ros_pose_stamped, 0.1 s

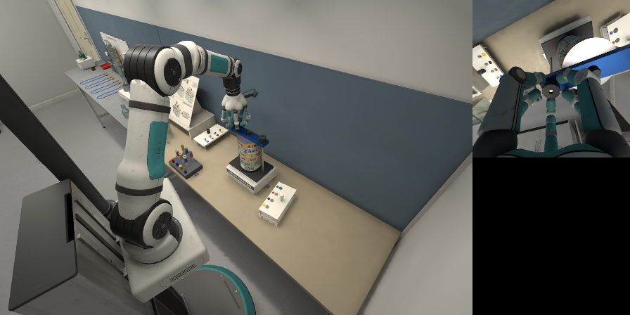R 538 340 1105, 0 0 -100, -90 -44 0, 40, tips 0 -29 146, 27 -8 146, 16 22 146, -17 22 146, -27 -9 147. Base. Camera 139 -397 1696, 33 64 -69, 85 -53 -9
pose: {position: {x: 0.5375, y: 0.3398, z: 1.1055}, orientation: {x: 0.849, y: -0.528, z: 0.001, w: 0.000}}
gripper: {position: 0.0401}
thumb: {thumb_x: 0.0000, thumb_y: -0.0285, thumb_z: 0.1463}
index: {index_x: 0.0267, index_y: -0.0083, index_z: 0.1463}
middle: {middle_x: 0.0164, middle_y: 0.0224, middle_z: 0.1463}
ring: {ring_x: -0.0167, ring_y: 0.0224, ring_z: 0.1465}
little: {little_x: -0.0269, little_y: -0.0089, little_z: 0.1469}
base: {forward: 0.0000, left: 0.0000, turn_left: 0.000}

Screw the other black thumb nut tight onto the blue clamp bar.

pose: {position: {x: 0.5374, y: 0.3398, z: 1.1055}, orientation: {x: 0.849, y: -0.529, z: 0.001, w: 0.000}}
thumb: {thumb_x: 0.0000, thumb_y: -0.0280, thumb_z: 0.1463}
index: {index_x: 0.0269, index_y: -0.0086, index_z: 0.1459}
middle: {middle_x: 0.0160, middle_y: 0.0224, middle_z: 0.1463}
ring: {ring_x: -0.0167, ring_y: 0.0222, ring_z: 0.1465}
little: {little_x: -0.0258, little_y: -0.0084, little_z: 0.1469}
